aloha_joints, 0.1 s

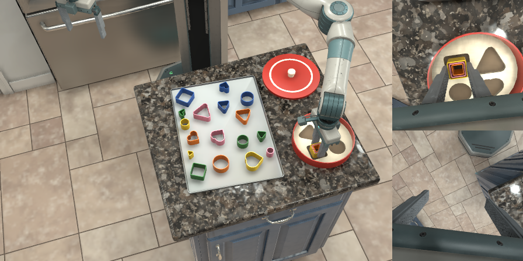R joints 103 50 -84 126 106 -98 77, 469 -229 235, 0 0 -100, 0 100 0, 128. L joints 76 69 -81 65 -93 84 -59, 587 685 33, 0 0 -100, -82 -57 0, 40. Torso joints 768. Base. Camera 1483 633 1481, -49 -22 -84, -33 94 -6
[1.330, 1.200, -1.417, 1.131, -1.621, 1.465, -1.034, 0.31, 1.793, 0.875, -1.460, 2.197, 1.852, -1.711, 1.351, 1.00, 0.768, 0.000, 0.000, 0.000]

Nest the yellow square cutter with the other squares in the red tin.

[1.327, 1.200, -1.417, 1.132, -1.620, 1.463, -1.033, 0.43, 1.793, 0.875, -1.460, 2.197, 1.852, -1.711, 1.351, 1.00, 0.768, 0.000, 0.000, 0.000]
